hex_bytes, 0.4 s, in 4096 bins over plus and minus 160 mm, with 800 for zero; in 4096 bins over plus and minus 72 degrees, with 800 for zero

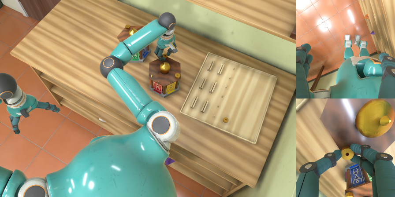R 49 1105 793, 0 100 0, -84 0 -54, 14, tips 0 -15 145, 12 17 146, -12 16 146. L -421 882 372, 0 100 0, 88 0 47, 126, tips 0 75 145, 12 -74 147, -12 -74 147. Base. Camera 1257, -3 89 45, 100 3 0

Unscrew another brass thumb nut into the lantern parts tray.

7F980379C800800800FFF800800800800800800800800800800800800800800800000800800800800800800800800800800800800
